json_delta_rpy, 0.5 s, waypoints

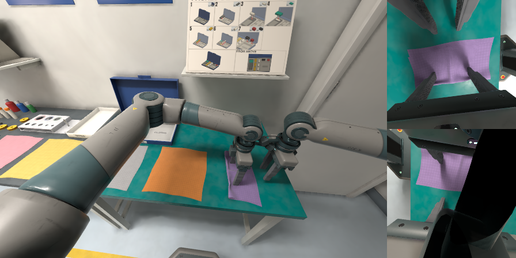R 482 -268 40, 0 3 -100, 100 0 0, 43. L 488 -143 14, 0 0 -100, -100 0 0, 100. Base. Head 6 40. Camera 140 7 549, 76 8 -65, 11 -99 0

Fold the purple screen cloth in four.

{"right": {"position": {"x": 0.2, "y": -0.2, "z": -0.2}}, "left": {"position": {"x": -0.3, "y": 2.3, "z": 10.1}, "rotation": {"roll": 0.2, "pitch": 0.1, "yaw": 0.0}, "grip": 0.47}, "base": {"forward": 0.1, "left": 0.1, "turn_left": 0.0}, "head": {"pan": -0.1, "tilt": -0.1}}
